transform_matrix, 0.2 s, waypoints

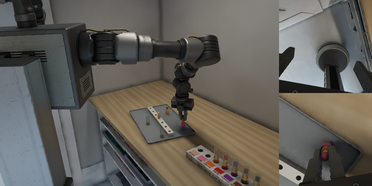R 412 -550 67, 17 -7 -98, -36 -93 1, 14. L 575 260 435, 0 0 -100, 0 -100 0, 110. Camera -712 -467 675, 92 12 -38, 11 -99 -5
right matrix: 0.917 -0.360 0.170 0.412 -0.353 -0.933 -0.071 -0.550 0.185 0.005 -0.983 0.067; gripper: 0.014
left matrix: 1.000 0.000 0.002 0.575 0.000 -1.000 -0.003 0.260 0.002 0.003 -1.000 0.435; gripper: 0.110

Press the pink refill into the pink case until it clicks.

right matrix: 0.920 -0.358 0.160 0.412 -0.353 -0.934 -0.063 -0.552 0.172 0.002 -0.985 0.055; gripper: 0.000
left matrix: 1.000 0.013 0.000 0.578 0.013 -1.000 -0.001 0.258 0.000 0.001 -1.000 0.435
